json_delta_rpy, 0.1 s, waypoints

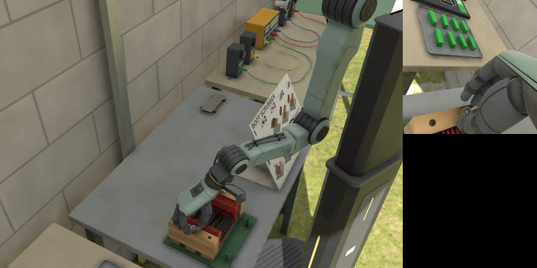R 80 507 949, 0 0 -100, 29 96 0, 24, tips 19 34 149, 30 76 150, 7 78 150, -14 49 79. Base. Camera -558 935 1942, 63 -45 -63, -57 -82 1

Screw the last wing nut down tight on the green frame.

{"arm": {"position": {"x": 1.3, "y": -0.3, "z": 0.2}, "rotation": {"roll": 0.0, "pitch": 0.0, "yaw": 4.0}, "grip": 0.08, "thumb": {"thumb_x": 21.9, "thumb_y": 13.6, "thumb_z": -6.0}, "index": {"index_x": 0.0, "index_y": 6.2, "index_z": 0.0}, "middle": {"middle_x": -1.1, "middle_y": -11.6, "middle_z": -7.1}, "ring": {"ring_x": 0.0, "ring_y": 0.0, "ring_z": 0.4}}, "base": {"forward": 0.3, "left": 0.0, "turn_left": 0.0}}
